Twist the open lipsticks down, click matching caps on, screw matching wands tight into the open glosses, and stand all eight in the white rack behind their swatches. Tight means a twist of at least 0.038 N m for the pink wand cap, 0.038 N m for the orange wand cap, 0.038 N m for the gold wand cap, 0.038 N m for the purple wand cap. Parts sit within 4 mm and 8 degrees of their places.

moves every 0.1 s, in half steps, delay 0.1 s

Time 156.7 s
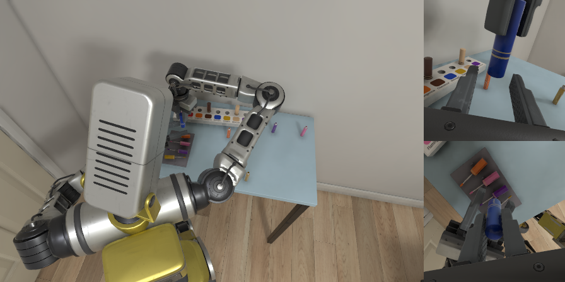C556 R481697411501600500584499445018e549645388 L483712410594500533533500406040e382718340

R568524583500542500500
R572540590500540500500
R576546593503540501500
R576546593503540501500e504514501
R576546593502540499500e492512509
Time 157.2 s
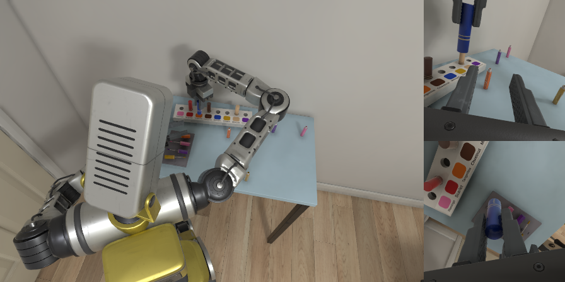C556 R498703432500600499558500419018e554651387 L483712410594500533533500406040e382718340

R571550590502540499500
R564564584502540499500
R551572565502540499500
R530576538502536499500
R512566517502528499500
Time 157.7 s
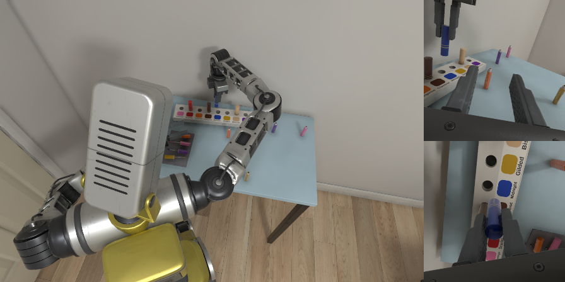C556 R516718454499600500524500403018e550656391 L483712410594500533533500406040e382718340

R502548506
R499528503501504502500
R498514501
hold
hold
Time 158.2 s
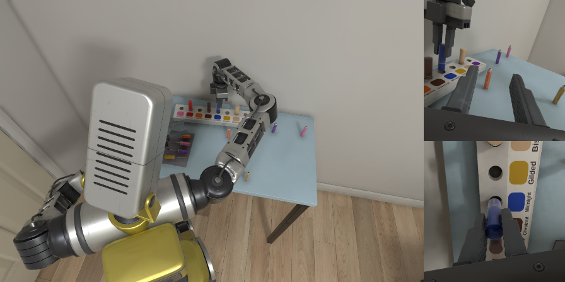C556 R518730456499600500512501401018e549661392 L483712410594500533533500406040e382718340

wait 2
R499500498
R499502498
R499506498
R499510498
R502512499
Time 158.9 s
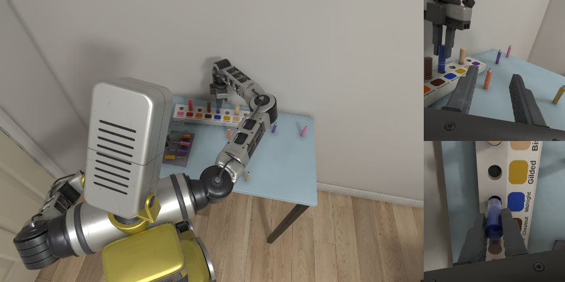C556 R518730456499600500512501401018e549661392 L483712410594500533533500406040e382718340

R502512499
R500512500
R500510500
R500510500
R500512500
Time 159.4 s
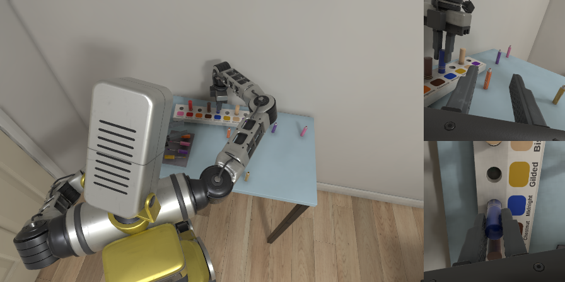C556 R518733456499600500512501401018e549662392 L483712410594500533533500406040e382718340

R500512500
R500510500
R500508500
hold
hold
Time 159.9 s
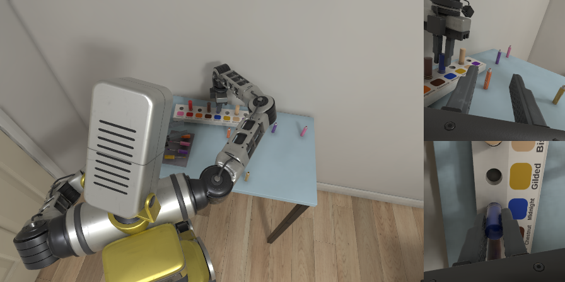C556 R518736456499600500512501401018e548663393 L483712410594500533533500406040e382718340

R500502500500500500512
hold
hold
hold
hold
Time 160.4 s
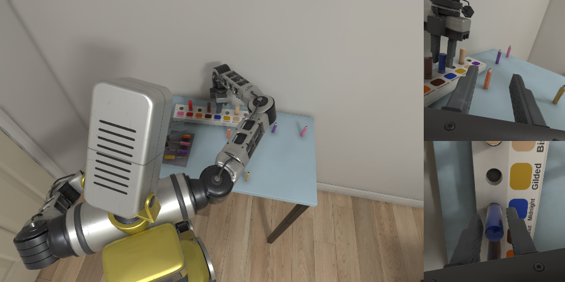C556 R518736456499600500512501401030e548663393 L483712410594500533533500406040e382718340

R500486500
R500466500
R516442497503512501500
R539428491503528503500
R572444482505538503500
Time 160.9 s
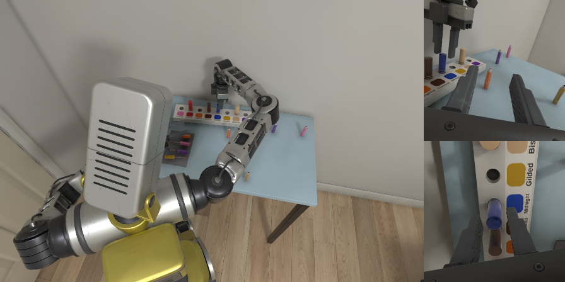C556 R520728455498600502506502400030e550661391 L483712410594500533533500406040e382718340

R602478472505540503500e567496443
R621502465504540505500
R625508464504540507500
R623508465504540505500
R624508467504540505500
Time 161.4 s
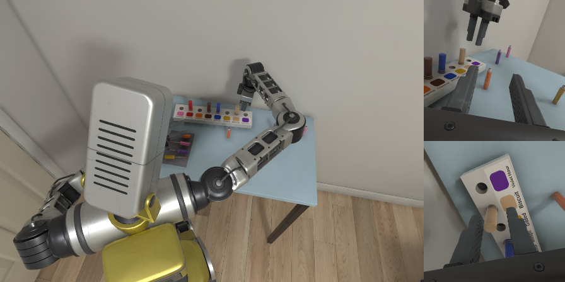C556 R549723447496600507469506405030e568661376 L483712410594500533533500406040e382718340

R624508467503540508500
R626508466503542508500
R623508465503542508500
R623508465504540507500
R621508465503538508500
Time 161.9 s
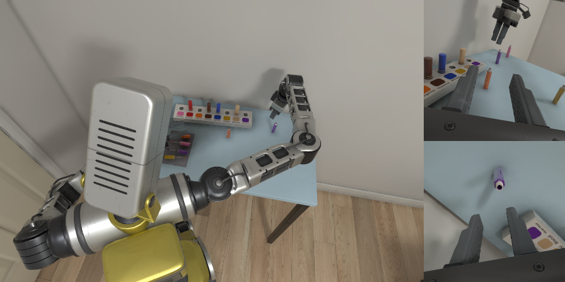C556 R582725438492599513435505424030e577667361 L483712410594500533533500406040e382718340

R620508468503538508500
R609506472502536506500
R593506475502530506500
R568504481501522504500
R547502488501516502500
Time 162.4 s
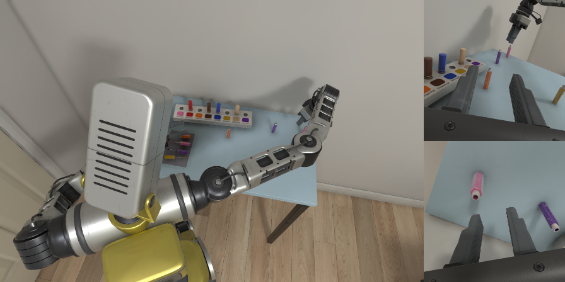C556 R611727430490598518415501448030e578668359 L483712410594500533533500406040e382718340

R526500495
R509500497500504500500
R502500499
R500500500500500500500
hold
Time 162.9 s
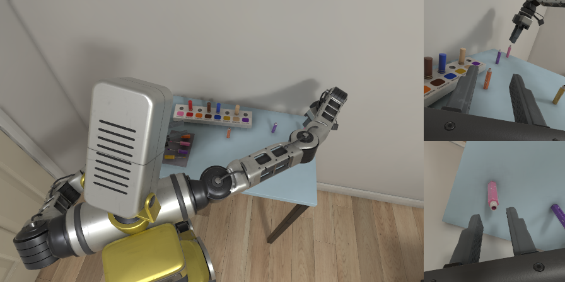C556 R615727429490598518412500453030e577668362 L483712410594500533533500406040e382718340

hold
R500514500
R498532501500502500500
R498544501
R500544500
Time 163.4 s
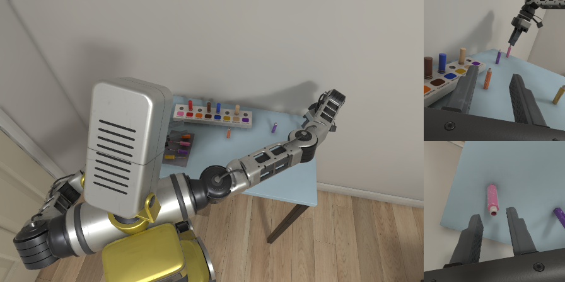C556 R615732429490598518412500453030e576668362 L483712410594500533533500406040e382718340

R502536499
R500526500
R500514500
R500506500500500500470
hold
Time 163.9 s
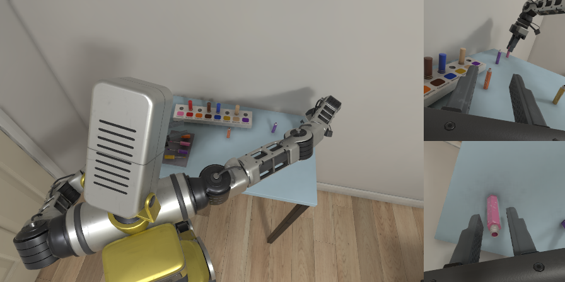C556 R615739429490598518411500453030e575670365 L483712410594500533533500406040e382718340

hold
R500502500
R500500500
R496486501
R494464500
R480432496498490501500
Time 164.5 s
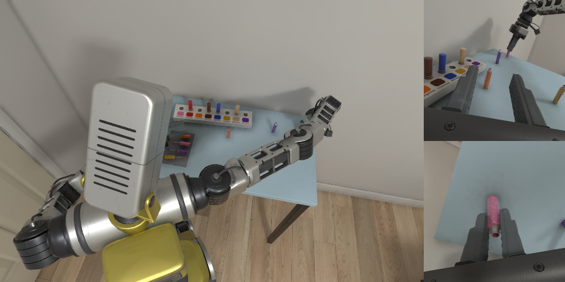C556 R615739429490598518412500453015e575669364 L483712410594500533533500406040e382718340

R465408495497478499500
R436416492497470497500
R409442486497466497500
R387464485497464497500
R372478484497462499500e509516463
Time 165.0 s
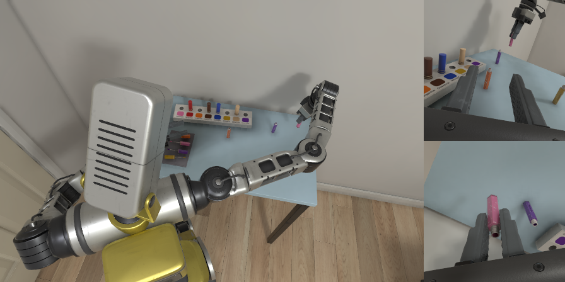C556 R602719427489598515422501437015e580669353 L483712410594500533533500406040e382718340

R361486483498460501500e506514479
R359488482496458501500
R359488482496458501500
R359488482496458501500
R359488482496458501500
